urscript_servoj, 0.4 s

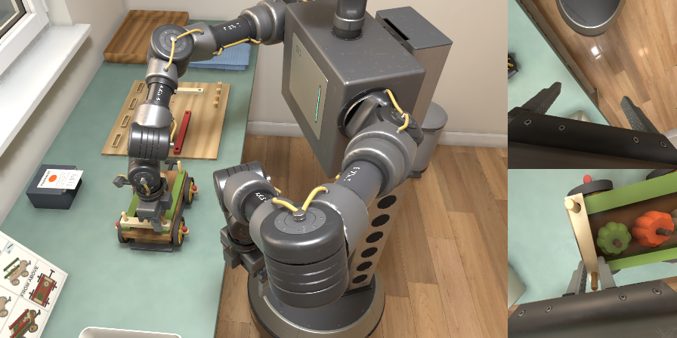R joints 96 -15 -119 65 -64 17 14, 537 62 877, 1 0 -100, -35 -93 0, 21. L joints 114 45 -126 140 -65 -3 -157, 364 299 940, 0 0 -100, -41 91 0, 110. Torso joints 740. Base. Camera 471 764 1761, -18 -67 -72, -96 27 0
servoj([1.6734, -0.2635, -2.0776, 1.1404, -1.1157, 0.2996, 0.2414]) # right
rq_move(206) # right
servoj([1.9855, 0.7861, -2.1964, 2.4442, -1.1398, -0.0531, -2.7393]) # left
rq_move(0) # left
set_torso([0.740])
set_base([0.000, 0.000, 0.0000])

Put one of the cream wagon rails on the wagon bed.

servoj([1.6734, -0.2642, -2.0778, 1.1394, -1.1159, 0.3001, 0.2412]) # right
rq_move(171) # right
set_base([0.000, 0.000, 0.0002])
